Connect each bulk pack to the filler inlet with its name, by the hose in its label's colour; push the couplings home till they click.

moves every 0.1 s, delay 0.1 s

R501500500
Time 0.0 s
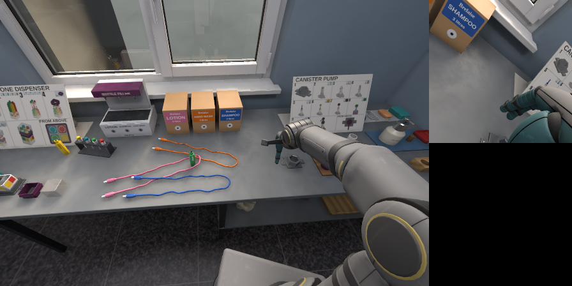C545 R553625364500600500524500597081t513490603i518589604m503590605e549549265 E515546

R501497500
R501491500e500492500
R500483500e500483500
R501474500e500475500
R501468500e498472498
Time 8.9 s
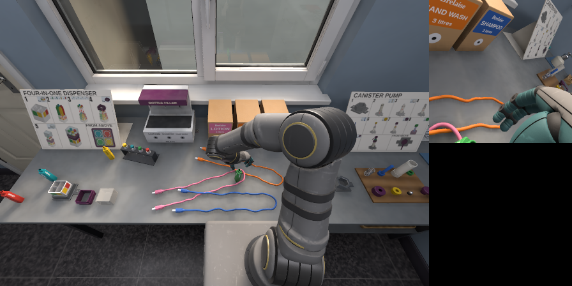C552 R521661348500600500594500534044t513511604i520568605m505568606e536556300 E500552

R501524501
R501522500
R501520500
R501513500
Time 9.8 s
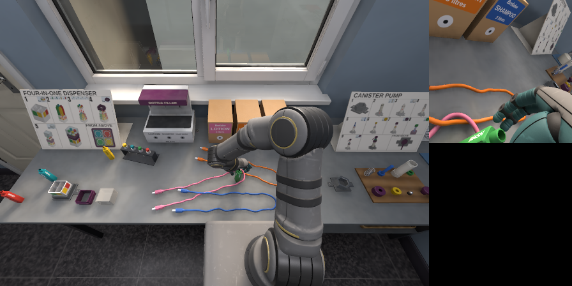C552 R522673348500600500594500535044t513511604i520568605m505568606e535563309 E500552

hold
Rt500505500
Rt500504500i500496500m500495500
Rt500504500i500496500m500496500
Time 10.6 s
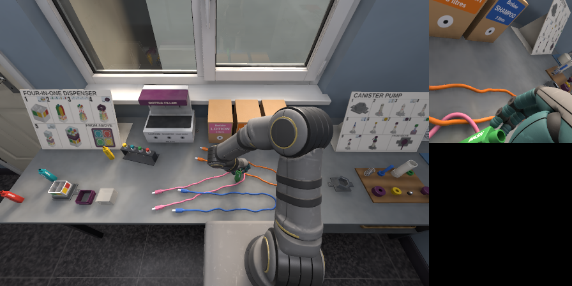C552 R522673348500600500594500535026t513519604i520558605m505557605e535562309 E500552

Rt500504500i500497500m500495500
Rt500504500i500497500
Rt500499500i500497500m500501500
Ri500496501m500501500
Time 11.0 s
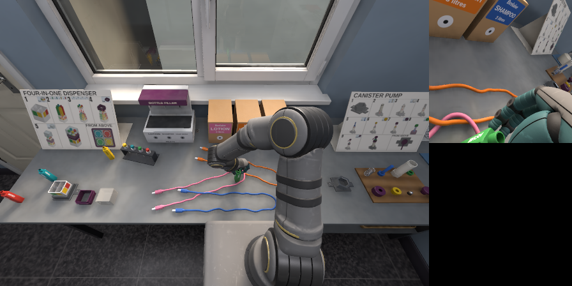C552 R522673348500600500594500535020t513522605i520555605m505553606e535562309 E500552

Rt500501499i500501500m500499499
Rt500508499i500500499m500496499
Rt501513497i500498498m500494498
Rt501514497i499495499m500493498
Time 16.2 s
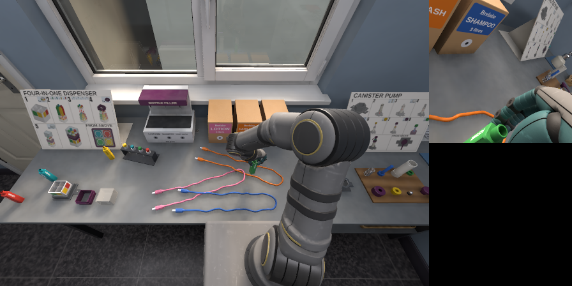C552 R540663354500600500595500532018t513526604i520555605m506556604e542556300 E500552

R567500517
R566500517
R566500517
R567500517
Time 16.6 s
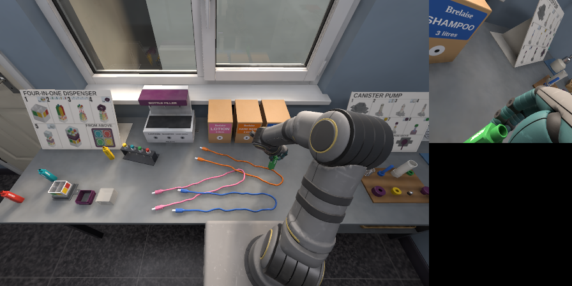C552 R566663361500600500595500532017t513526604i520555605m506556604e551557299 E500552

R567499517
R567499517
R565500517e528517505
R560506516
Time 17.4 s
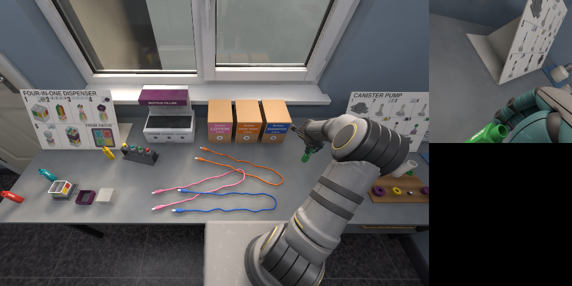C552 R604667371500600500595500532017t513526604i520555605m506556604e566568303 E500552

R500526501
R499516500
R499508500
hold
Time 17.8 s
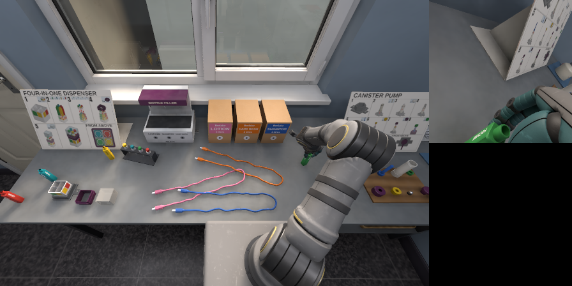C551 R605676372500600500595500532017t512525604i520555605m506555604e567573307 E500552

Rt502513496m499495499
hold
Rt502509498i500496499m499496499
Rt501503500i500498500m500499500
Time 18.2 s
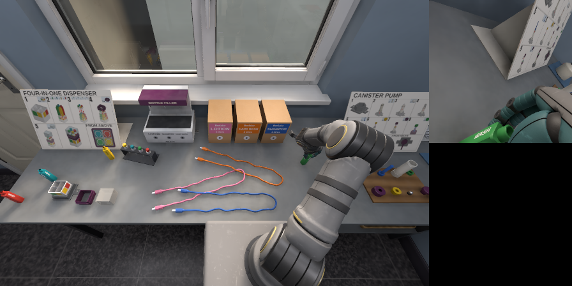C552 R605676372500600500595500532017t513526604i520555605m505555605e567573308 E500552

Rt500499500i500501500m501500500
Rt500499500m501501500
Rt500498500i500502500m500502500
Rt500498500i500503500m500503500
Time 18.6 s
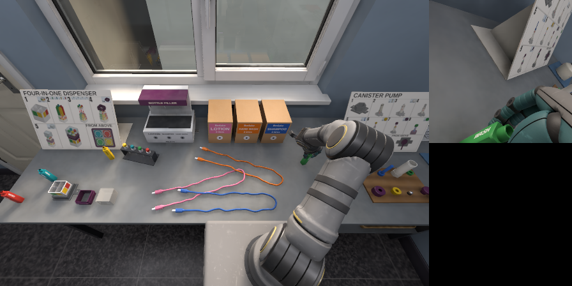C552 R605676372500600500595500532020t513523605i520556605m506556605e567573308 E500552

Rt500493500i500506500m500506500
R500500500t500489500i500510500m500511500
Rt500490500m500508500
hold
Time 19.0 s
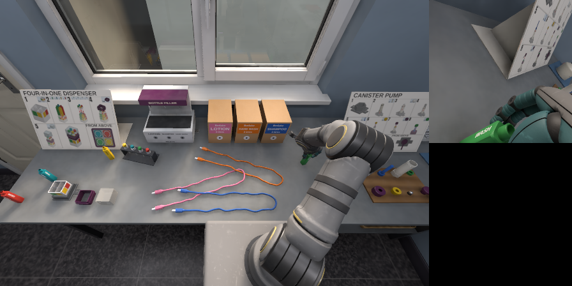C552 R605677372500600500595500532032t513518605i520562605m506562605e567573308 E500552

hold
hold
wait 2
R500489500
R500478500
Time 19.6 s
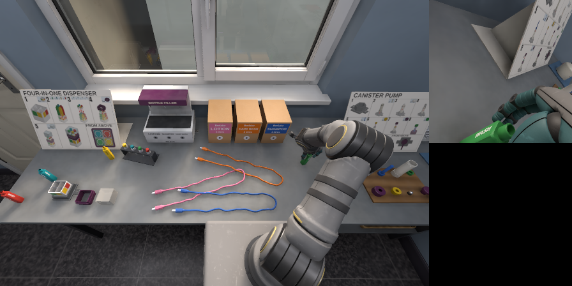C552 R605677372500600500595500532043t512511605i520567605m506567605e567573308 E500552

R500468500
R499465500
R499468500499501501500
R500475500
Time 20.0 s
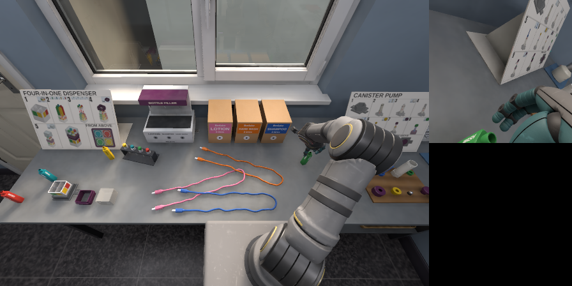C552 R605666371500600500595500532043t512511605i520567605m506567605e565567303 E500552

R500485501
R500493501500500500500
hold
hold
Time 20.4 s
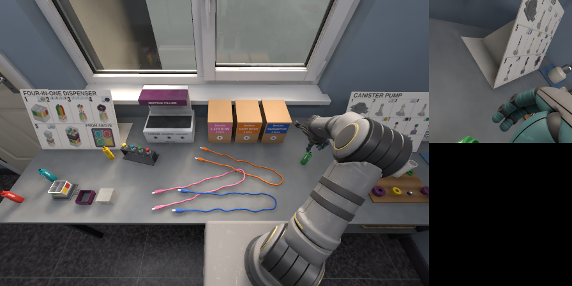C552 R605661372500600500595501531043t512511605i520567605m506567605e565565302 E500552

hold
R485499495499497498500t500505500i500497500m500498500e495494497
R469498490497494495500t500507500i500495500m500496500e486488495
R449497484496491491500t500506500i500495500m500496500e475482494
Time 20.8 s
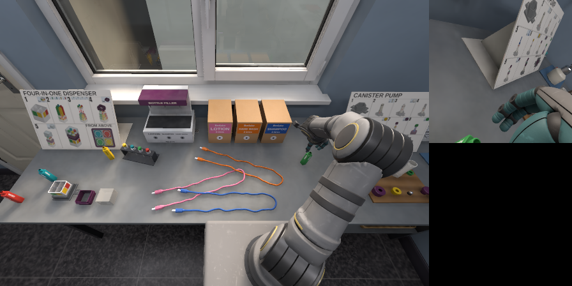C552 R602661371501600499594500533040t513513605i520566605m506566605e564565301 E500552

R439496481495489488500i500496500m500495500
R433498479495488485500t500503499i500499500m500499500
R431500478495487484500t501508499i500497500m499497500
R431504479495486483500t500501500i500499500m499500500
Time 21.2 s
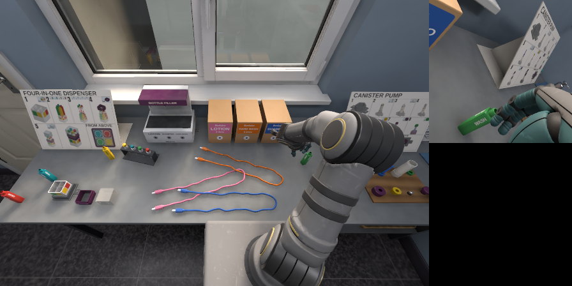C552 R583660364516599495588488545030t513519604i520562605m506562605e555559300 E500552

R430506481494485483500t500504500i500497500m500498500
R431509482494484484500t500496500i499500500m500500501
R431511482494484486500i500501500e476510520
R431513482493483489500t500496500i500501500e477513520
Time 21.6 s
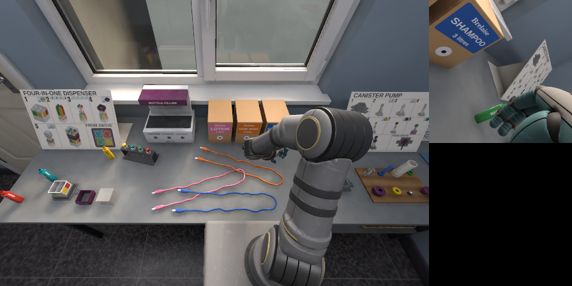C552 R560662357536593494575475561027t513521604i520560605m505561605e544558302 E500552

R432513483493483492500
R432513483493482496500
R433513482493482500500
R434512482494482504500
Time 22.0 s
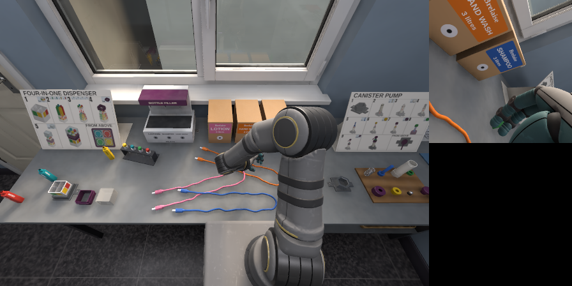C552 R534667350545589496556475579030t513518604i520561605m505561606e534563309 E500552

R435512482494482508500
R435511483495482513500m500500499e487503501
R435512482496483517500e491502501
R436511483497483520500e493502501
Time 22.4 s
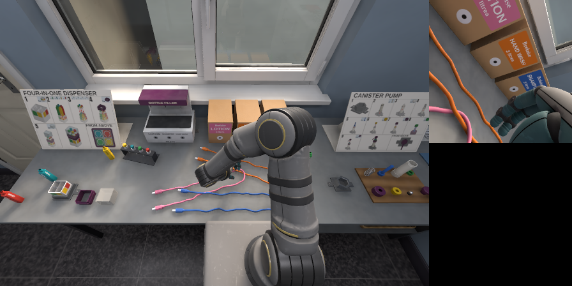C552 R514671345537593499543484589030t513518604i520561605m505561605e529564310 E500552

R436511483498484521500e493503501
R436511483499485522500e492505503
R437512483500486523500
R438511483500487523500
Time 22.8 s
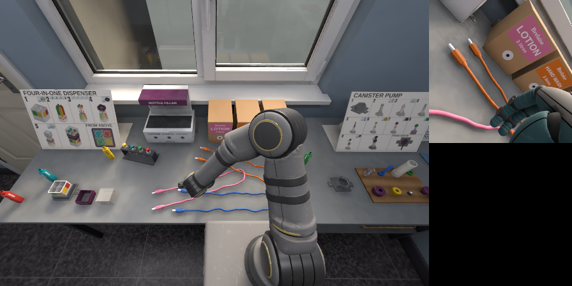C552 R491675339514599502528494596030t513518604i520561605m505561605e526565310 E500552

R442511484501489521500
R451509487501491517500
R463507490502494513500
R479503495
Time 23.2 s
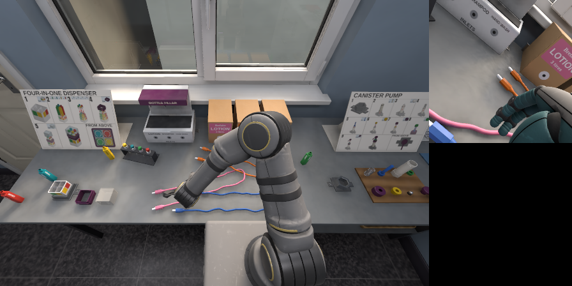C552 R472679333491600503516499599030t513518604i520561605m505561605e521569313 E500552

R491501498501498504500
hold
hold
hold
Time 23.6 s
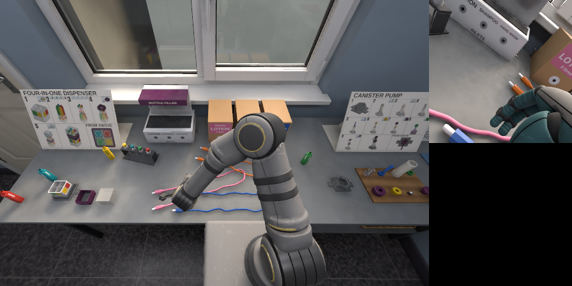C552 R467679332486599504514498599030t513518604i520561605m505561605e519571314 E500552

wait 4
R502499501
hold
hold
hold
R500511499500499500500t500502500i500497500m500498500
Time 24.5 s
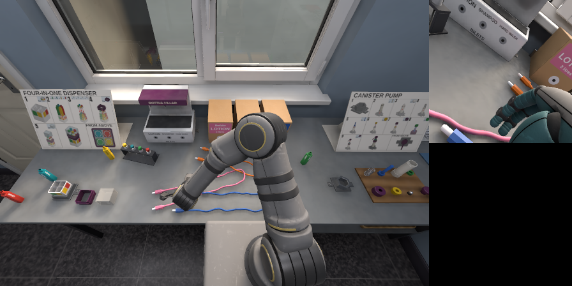C552 R468679332486599504514498599030t513518604i520561605m505561605e520571314 E500552

R500522499500498500500i500499500m501500500
R500528499t500506499i500497499m500498499
R500525500t500502500i500498500m500497500
R495518501t500503500i500498500m500499500
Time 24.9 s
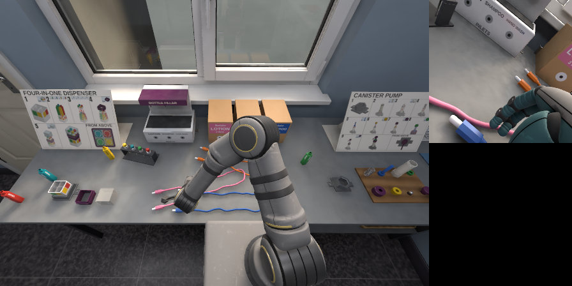C552 R468686332486599503512498599025t513521604i520558605m505560604e518575316 E500552

R490511501t500499501m500500501
R490505501t500501500m500500501
Rt500505499i500497500m500497500
Rt500501500i500500501m500499500
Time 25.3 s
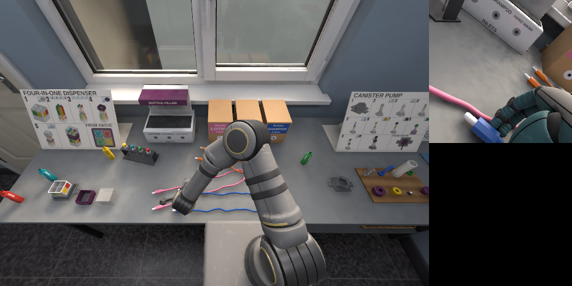C552 R465690332487599503512498599023t513522604i520557605m505558605e514580318 E500552

Rt500499500i500501500m500499500
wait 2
R501501501
R501503501
hold
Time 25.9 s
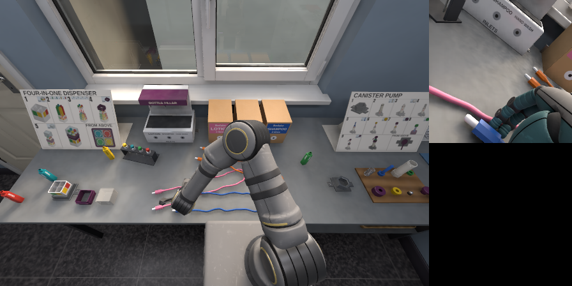C552 R464690332486599504512498599022t513522604i520557605m505557605e514581318 E500552

hold
Rm500501501
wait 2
R501501501t500499501m500501502
R501500501
Rm500502502
hold
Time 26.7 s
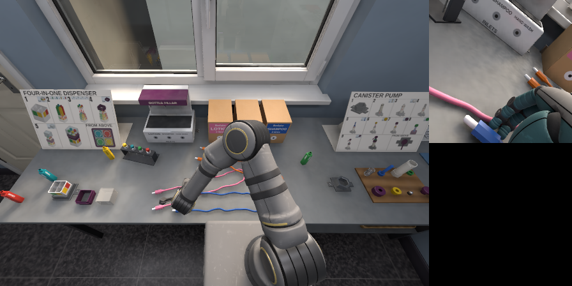C551 R464690333486599504512498599023t513521605i520557605m505555605e514580318 E500552

Rm500503501
hold
Rt500501499m500504501
Rt500505499i500498500m500498500
R502500502t500506499i500496500m500495500
Rt500505500i500496500
Ri500496500m500495500
Rt500499500i500495500m500495500
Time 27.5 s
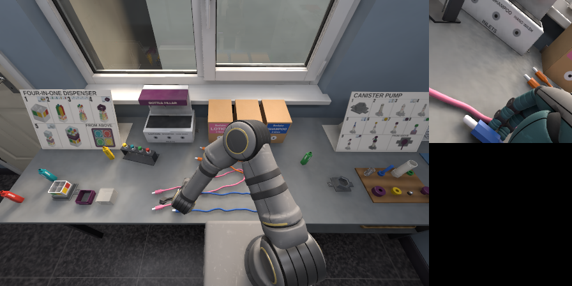C552 R465690333486599504512498599015t513526604i520554605m505552605e514580318 E500552

Rt500498500i500495500m500497500
Rt501508498i499497499m500497499
Rt502519494i499496498m500495497
Rt503526490i498493496m499492495
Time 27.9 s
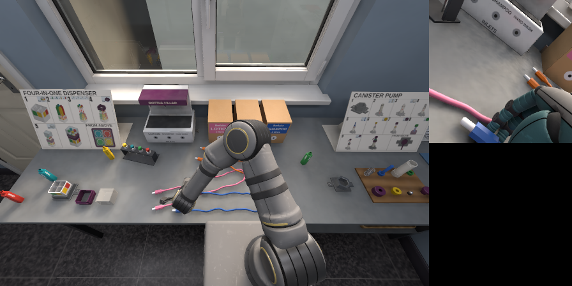C552 R465690333486599503512498599013t513524605i520551605m505549605e514580318 E500552

R500500501t502522491i498491496
Rt501518493i499490497m499492496
Rt501514496i499492498m500494498
hold
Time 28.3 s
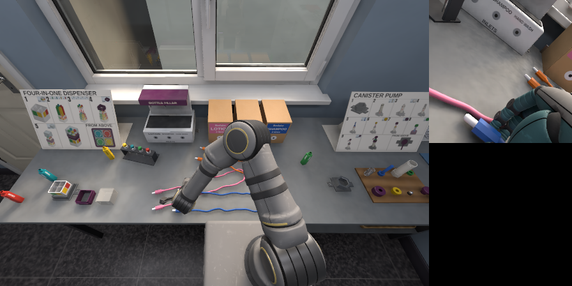C552 R465690333486599503512498599009t513529604i520553605m505549604e514580318 E500552

R501500500t501514495
R502498501i499491497m500493497
R504486504499501501500
R508472510499504501500
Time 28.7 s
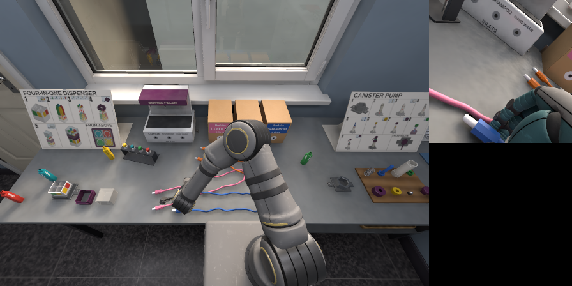C552 R465690333486599503512498599010t513529604i520553605m505550605e515580318 E500552

R517463523498509503500
R527464535497515504500
R534467544496519505500
R537469547495520505500e535480490
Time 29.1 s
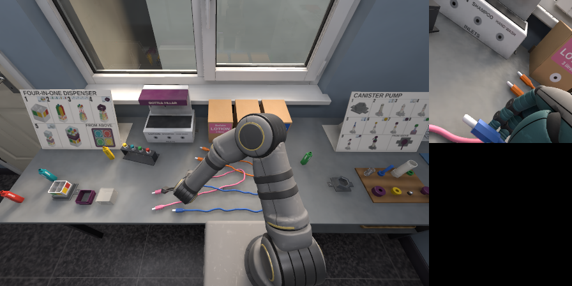C551 R469680340484599503521501598010t513529604i520553605m505549605e522572315 E500552

R539471547495520505500
R542474545495521506500
R548479539496522506500
R553485533496522506500
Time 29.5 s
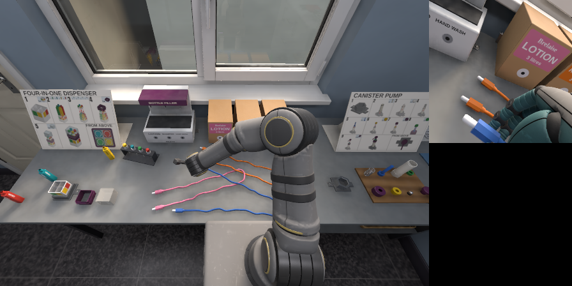C552 R481670355478598501543508590010t513529604i520553605m505549605e533565312 E500552

R559491524495521505500
R564497518495521505500
R566500514495521505500e528495489
R567502512496521505500e528498491
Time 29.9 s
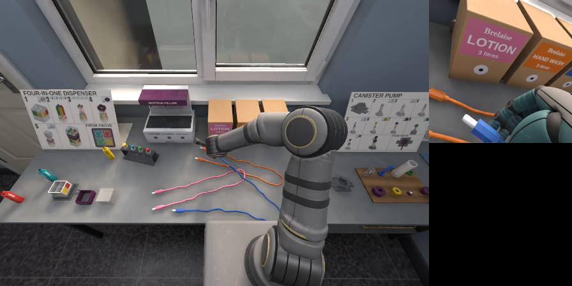C552 R500666365472596502563517576010t513529604i520553605m505550605e542562308 E500552

R567502511496521505500
R567502510496520505500
R567503510495520505500
R567504510495521506500
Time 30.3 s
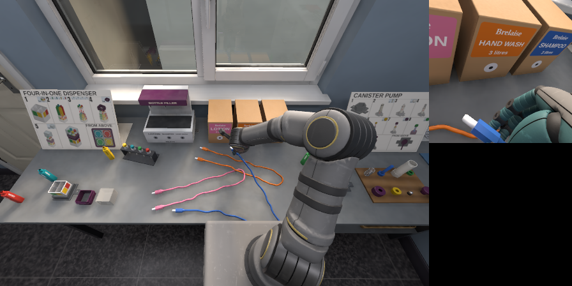C552 R522667369467594505578524557010t513529604i520553605m505550605e551561305 E500552

R566508511495521506500e530512498
R566511512495521505500e531517502
R563517514496521505500e531523506
R561521515496521505500
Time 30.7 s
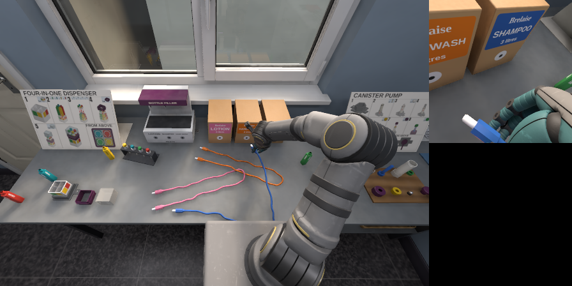C552 R545669373462592508588533535010t513529604i520553605m505549605e561565304 E500552

R558525515496520505500t501516494i499491497m499492496
R553526515496519505500t502518493i498490497m499491496
R543523512497515504500t502521492i498488497m499490496
R532517509498512503500t502522491i498488496m500490495
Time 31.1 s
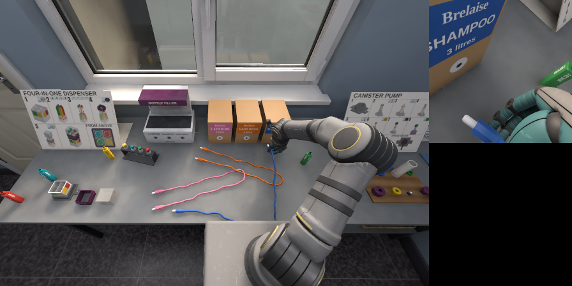C552 R564677379459590512591540511010t513529604i520553605m505549605e570575307 E500552

R519510505
Rm500489495
R502501501t501516494i499491497m500492497
hold
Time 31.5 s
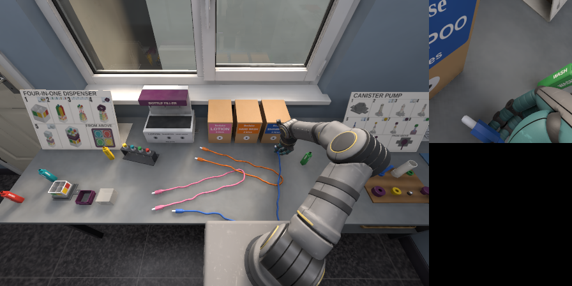C552 R573682381458590515591542501009t513529604i520552605m505549605e573581309 E500552

hold
hold
hold
R499499500
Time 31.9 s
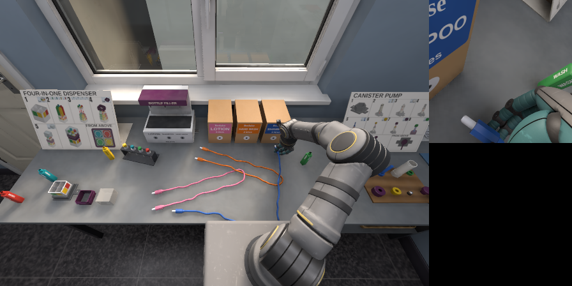C552 R573682381458590515591542501010t513529604i521552605m506549605e572581309 E500552

hold
hold
R498500508499503501500
R498499516498506501500
R497499523498507501500
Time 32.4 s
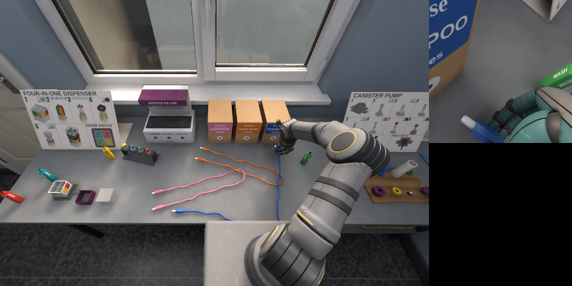C552 R572682382458590515591542500010t513529604i521552605m506549605e572581310 E500552

R498499524498506501500t501517494
R498499521499505501500t502519493i498489497m498490496
R499499518t502521491i497488496m498489495
R499499515t502523491e498513507
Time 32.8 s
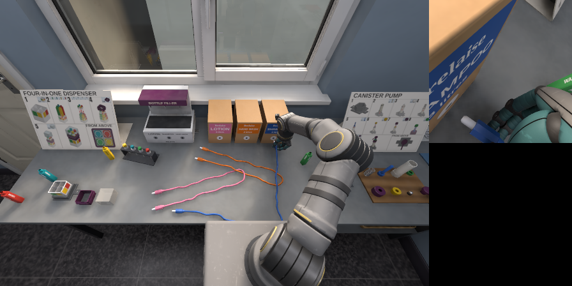C552 R572681389458589516590544492010t513529604i521552605m506549605e570587314 E500552

R500499511t502520492i498489496m500490495
R500500509
R501500508
R500500508500501500500t501517494i498491497m499492496
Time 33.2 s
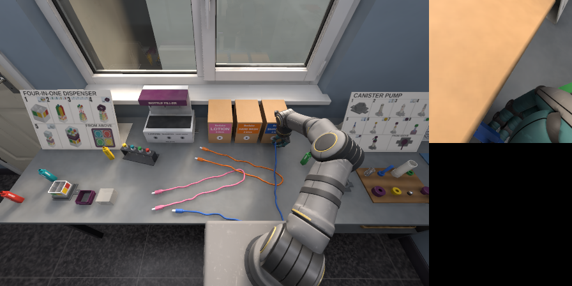C552 R571681393458589516590544491009t513529604i520552606m505549605e569590317 E500552

R499499508t502518494i498490497m499491496
R499498508500502500500t502520492i498489496m499490495
R498498508t503522491i498488496m500489495
R498498508499502500500t503523490i498487495m500488494
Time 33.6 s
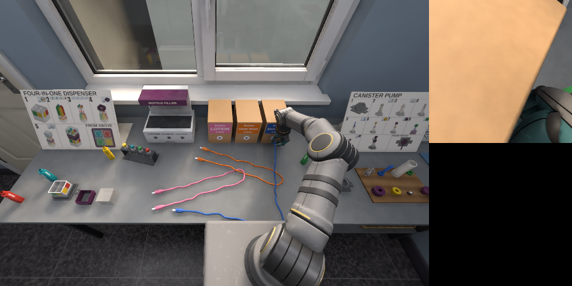C552 R571681396458589517589544489009t512529604i520552606m505549605e568593318 E500552

R498498508
R498497510500502501500
R498497511500502501500
R497497511
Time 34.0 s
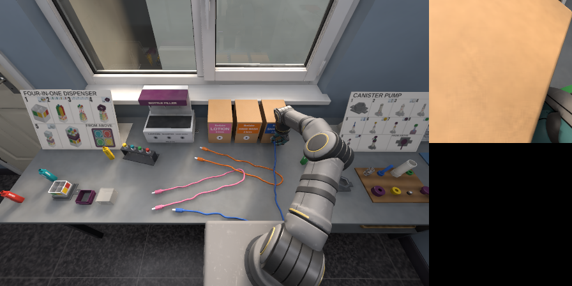C551 R571681397459590516589543487009t512530604i521552606m506550606e567594320 E500552

R497497511501501500500
R497497509
R497497507
R499498504502498500500
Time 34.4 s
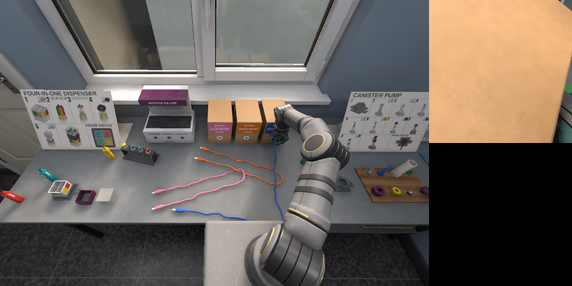C551 R571681398459590516589544484009t511530604i521553606m506551606e566596321 E500552

R500500500503496500500
R500500499
R500500500
hold
